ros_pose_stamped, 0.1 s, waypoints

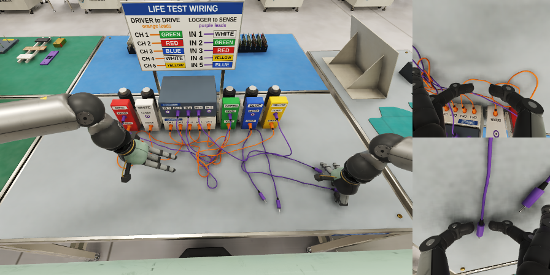R 377 -504 2, 7 -22 -97, 99 -13 10, 23, tips 0 -21 128, 23 102 129, 0 20 130, -23 100 131. L 462 199 104, 18 -13 -97, 15 98 -11, 24, tips 0 22 129, 23 -102 129, 0 -20 130, -23 -101 131. Base. Head -2 53. Camera 128 -3 695, 60 -2 -80, -3 -100 0
right_pose: {position: {x: 0.3767, y: -0.5037, z: 0.0023}, orientation: {x: 0.749, y: 0.653, z: -0.046, w: 0.106}}
right_gripper: {position: 0.0227}
right_thumb: {thumb_x: 0.0000, thumb_y: -0.0208, thumb_z: 0.1282}
right_index: {index_x: 0.0230, index_y: 0.1023, index_z: 0.1291}
right_middle: {middle_x: 0.0000, middle_y: 0.0197, middle_z: 0.1302}
right_ring: {ring_x: -0.0230, ring_y: 0.1004, ring_z: 0.1312}
left_pose: {position: {x: 0.4616, y: 0.1989, z: 0.1039}, orientation: {x: 0.070, y: 0.991, z: -0.061, w: 0.095}}
left_gripper: {position: 0.0237}
left_thumb: {thumb_x: 0.0000, thumb_y: 0.0217, thumb_z: 0.1286}
left_index: {index_x: 0.0230, index_y: -0.1025, index_z: 0.1292}
left_middle: {middle_x: 0.0000, middle_y: -0.0198, middle_z: 0.1304}
left_ring: {ring_x: -0.0230, ring_y: -0.1007, ring_z: 0.1309}
base: {forward: 0.0000, left: 0.0000, turn_left: 0.000}
head: {pan: -0.033, tilt: 0.927}

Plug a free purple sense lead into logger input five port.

right_pose: {position: {x: 0.3768, y: -0.5040, z: 0.0007}, orientation: {x: 0.749, y: 0.653, z: -0.045, w: 0.106}}
right_gripper: {position: 0.0229}
right_thumb: {thumb_x: 0.0000, thumb_y: -0.0217, thumb_z: 0.1288}
right_index: {index_x: 0.0230, index_y: 0.1022, index_z: 0.1291}
right_middle: {middle_x: 0.0000, middle_y: 0.0203, middle_z: 0.1304}
right_ring: {ring_x: -0.0230, ring_y: 0.1031, ring_z: 0.1286}
left_pose: {position: {x: 0.4618, y: 0.1986, z: 0.1043}, orientation: {x: 0.069, y: 0.991, z: -0.061, w: 0.095}}
left_gripper: {position: 0.0245}
left_thumb: {thumb_x: 0.0000, thumb_y: 0.0218, thumb_z: 0.1289}
left_index: {index_x: 0.0230, index_y: -0.1023, index_z: 0.1296}
left_middle: {middle_x: 0.0000, middle_y: -0.0198, middle_z: 0.1305}
left_ring: {ring_x: -0.0230, ring_y: -0.1036, ring_z: 0.1280}
base: {forward: 0.0005, left: 0.0000, turn_left: 0.000}
head: {pan: -0.030, tilt: 0.923}
